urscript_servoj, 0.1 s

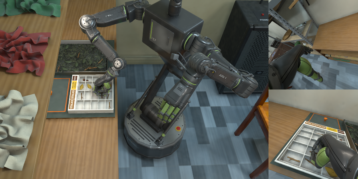R joints 81 29 -114 118 -153 86 -24, 466 -81 33, 30 34 -89, 73 -69 -1, 0, tips 17 36 106, 19 53 108, 7 44 67, -10 41 59, -21 41 53. L joints 112 71 -74 101 86 -92 29, 463 376 384, 0 0 -100, -100 0 0, 96, tips 15 12 123, 21 -106 124, 4 -106 125, -13 -107 122, -28 -104 102. Torso joints 444. Base. Camera 1019 697 1231, -47 -44 -77, -72 69 5
servoj([1.4179, 0.5114, -1.9850, 2.0614, -2.6736, 1.5002, -0.4126]) # right
rq_move(255) # right
set_thumb([0.017, 0.036, 0.106]) # right
set_index([0.019, 0.053, 0.108]) # right
set_middle([0.007, 0.044, 0.067]) # right
set_ring([-0.010, 0.041, 0.059]) # right
set_little([-0.021, 0.041, 0.053]) # right
servoj([1.9579, 1.2412, -1.2989, 1.7585, 1.4936, -1.6136, 0.5043]) # left
rq_move(0) # left
set_thumb([0.015, 0.012, 0.123]) # left
set_index([0.021, -0.106, 0.124]) # left
set_middle([0.004, -0.106, 0.125]) # left
set_ring([-0.013, -0.107, 0.122]) # left
set_little([-0.028, -0.104, 0.102]) # left
set_torso([0.444])
set_base([0.000, 0.000, 0.0000])

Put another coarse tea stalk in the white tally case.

rq_move(239) # right
set_thumb([0.017, 0.031, 0.107]) # right
set_index([0.018, 0.062, 0.108]) # right
set_middle([0.007, 0.044, 0.069]) # right
set_ring([-0.010, 0.041, 0.061]) # right
set_little([-0.021, 0.040, 0.054]) # right
set_base([0.000, 0.000, -0.0001])
